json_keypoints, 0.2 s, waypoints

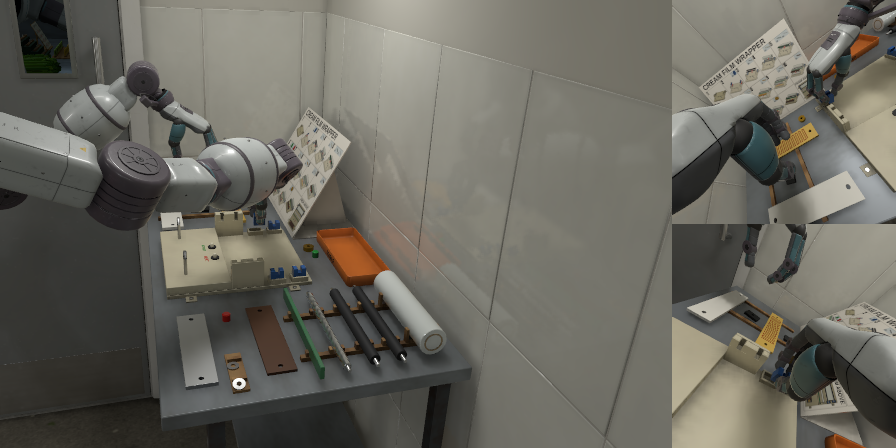R 775 314 872, 0 21 -98, 2 98 21, 10, tips 22 43 153, 34 74 154, 8 74 154. L 623 474 971, 0 0 -100, -100 -1 0, 41, tips 21 -28 153, 33 -89 154, 9 -89 154. Base. Camera 523 -1140 1476, 28 88 -39, 96 -28 5
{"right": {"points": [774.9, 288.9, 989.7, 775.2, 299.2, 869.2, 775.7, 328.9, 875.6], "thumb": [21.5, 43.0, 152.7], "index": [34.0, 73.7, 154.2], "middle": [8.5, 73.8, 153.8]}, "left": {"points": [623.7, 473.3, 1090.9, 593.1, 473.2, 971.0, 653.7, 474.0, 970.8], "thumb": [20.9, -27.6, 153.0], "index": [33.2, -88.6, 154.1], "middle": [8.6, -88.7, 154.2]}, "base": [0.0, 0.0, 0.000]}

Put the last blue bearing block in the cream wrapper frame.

{"right": {"points": [769.0, 303.8, 980.8, 768.8, 319.1, 861.3, 768.5, 338.7, 865.5], "thumb": [23.4, 58.8, 147.3], "index": [31.9, 66.2, 151.8], "middle": [8.0, 66.6, 151.0]}, "left": {"points": [623.5, 473.0, 1090.6, 592.9, 472.8, 970.7, 653.5, 473.6, 970.5], "thumb": [21.0, -27.4, 153.0], "index": [33.2, -88.0, 154.1]}}
